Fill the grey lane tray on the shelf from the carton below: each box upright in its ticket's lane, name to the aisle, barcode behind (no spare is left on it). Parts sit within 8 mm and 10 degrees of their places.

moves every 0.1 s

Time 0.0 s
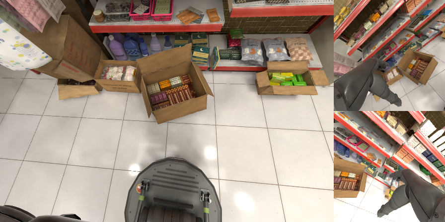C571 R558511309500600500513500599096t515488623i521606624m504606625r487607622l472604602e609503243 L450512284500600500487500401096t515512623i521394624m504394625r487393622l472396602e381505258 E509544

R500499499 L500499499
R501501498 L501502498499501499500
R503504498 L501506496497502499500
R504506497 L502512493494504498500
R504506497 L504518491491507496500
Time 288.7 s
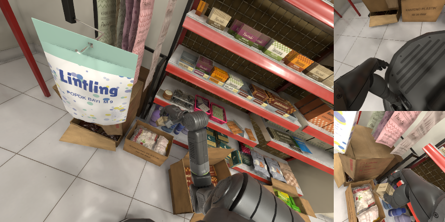C544 R539622349497598517458483589023t515529623i524567625m505567625r490543556l478541551e582627266 L484690193534593484544469415096t515512623i521394624m504394625r487393622l472396602e503603115 E452529

R507466523513512494500
R509461528516514493500
R510455532518515493500
R511452534518516494500
R512448531517517494500
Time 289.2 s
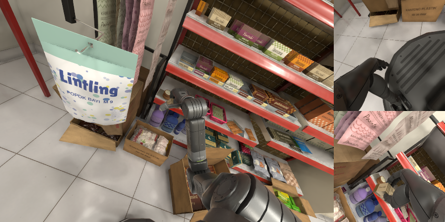C544 R544601366515589542479461590023t515529623i524567625m505567625r490543556l478541551e578623281 L484690193534593484544469416096t515512623i521394624m504394625r487393622l472396602e503603115 E452529

R513444527516517494500
R513441522515517494500
R514441517512518494500
R514438513510519493500
R514440510508519493500
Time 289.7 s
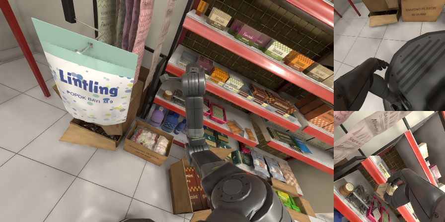C544 R552570377540576552501443582023t515529623i524567625m505567625r490543556l478541551e572611303 L484690193534593484544469416096t515512623i521394624m504394625r487393622l472396602e503603115 E452529

R513448509506517493500
R512459509504513494500
R508473509502508496500
R505485508501504498500
R502493505501502499500
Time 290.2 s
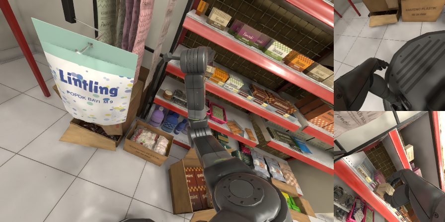C544 R558555382554570547511439578023t515529623i524567625m505567625r490543556l478541551e569598316 L484690193534593484544469416096t515512623i521394624m504394625r487393622l472396602e503603115 E452529

hold
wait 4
R499498498
hold
hold
Rt505537483i497480493m501480491
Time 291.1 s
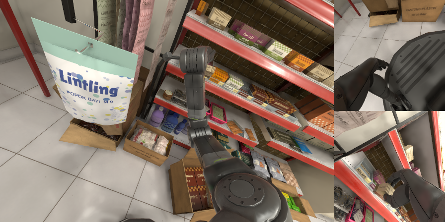C544 R557555382554569547511438578023t515529623i524567625m505567625r490543556l478541551e569597316 L484690193534593484544469415096t515512623i521394624m504394625r487393622l472396602e503603115 E452529

hold
R498498500
R489499509
R479499518500501499500
R472500524
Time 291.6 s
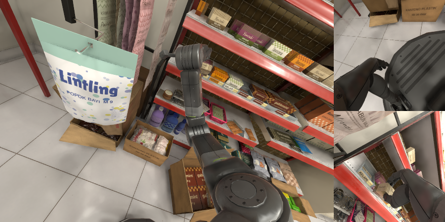C544 R553555386555569547511439578023t516529623i524567625m508567625r490543556l478541551e565596318 L484690193534593484544469415096t515512623i521394624m504394625r487393622l472396602e503603115 E452529

R470499525
R474499527501500500500
R481499528
R492500528
R501500527
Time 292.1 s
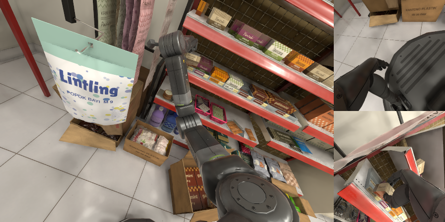C544 R542556400556569546512438578023t516529623i524567625m508567625r490543556l478541551e555591322 L484690193534593484544469415096t515512623i521394624m504394625r487393622l472396602e503603114 E452529

R505499524
R506499520499500500500e501491505
R505501517493501502500e496486507
R504503516488501503500
R500502512490500503500
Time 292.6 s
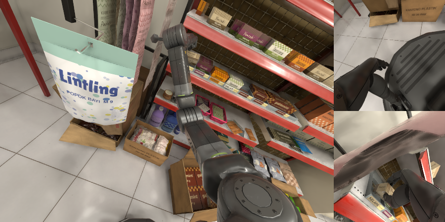C544 R544557410555573541514444582023t516529623i524567625m508567625r490543556l478541551e552585325 L484690192534593484544469415096t515512623i521394624m504394625r487393622l472396602e503603114 E452529

R497501510495500502500
R500501511496500504500
R505502512494500508500
R507502509496500508500
R506502504500500506500
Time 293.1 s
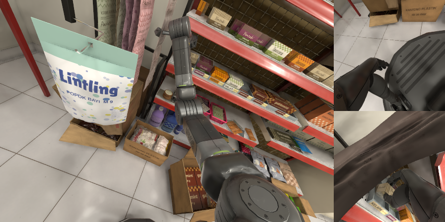C544 R545560417547583530519457588023t515529623i524567625m508567625r490543556l478541551e548579327 L484690192534593484544469415096t515512623i521394624m504394625r487393622l472396602e503603114 E452529

R504502502501500504500
R504502502t504529488i498485495m498485493
R502501501t501510497i499495499m499495498
Rt500499500i500501500m500501500
R500499500502500500500t500499500i500501500m501501500
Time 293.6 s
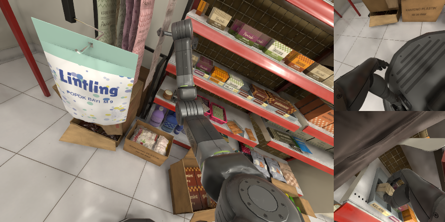C544 R547561418544584531521457588026t515528623i523568625m507568625r490543556l478541551e549579327 L484690193534593484544469415096t515512623i521394624m504394625r487393622l472396602e503603114 E452529

R500500502503500500500
R501500502503500499500i500501500m501500500
R501500502503500499500t500497500i500504500m500504500
R501498501504500499500t500493500i500506500m499505500r500498503l500500503
R501495500504500499500t500492501m498505500r500498504l500499503
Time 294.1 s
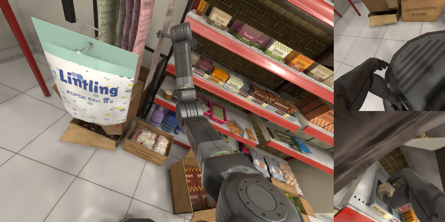C544 R547562419545582535520453586031t515525624i523571625m508572625r490543556l478541551e550581326 L484690192534593484544469415096t515512623i521394624m504394625r487393622l472396602e503603114 E452529

R501493499505500499500i500505500m499504500r500498507l501498506
R500493500505500499500t500496500m499503500l500498504
R500494500505500499500t500497500m500503500l500500503
R500494499505500499500m500501500r500500502l500500502
R499495493506500498500r500500502
